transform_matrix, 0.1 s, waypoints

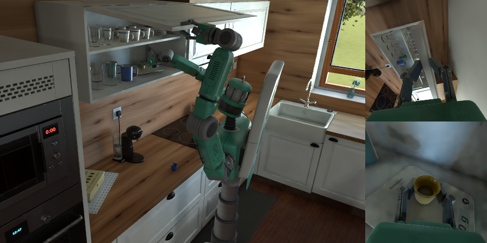R 771 -336 698, 92 -3 -39, -3 -100 0, 39. L 205 360 1058, 95 -30 9, -9 2 100, 20. Base. Camera -251 1578 1211, 31 -86 -39, -93 -36 4
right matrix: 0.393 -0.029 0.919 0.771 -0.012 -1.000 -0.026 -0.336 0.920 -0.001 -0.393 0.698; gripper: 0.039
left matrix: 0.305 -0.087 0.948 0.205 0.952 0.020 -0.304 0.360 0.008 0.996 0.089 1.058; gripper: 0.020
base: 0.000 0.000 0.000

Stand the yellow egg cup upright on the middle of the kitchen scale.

right matrix: 0.394 -0.029 0.919 0.769 -0.012 -1.000 -0.026 -0.337 0.919 -0.001 -0.394 0.697; gripper: 0.029
left matrix: 0.304 -0.087 0.949 0.206 0.953 0.020 -0.304 0.361 0.008 0.996 0.089 1.058; gripper: 0.000
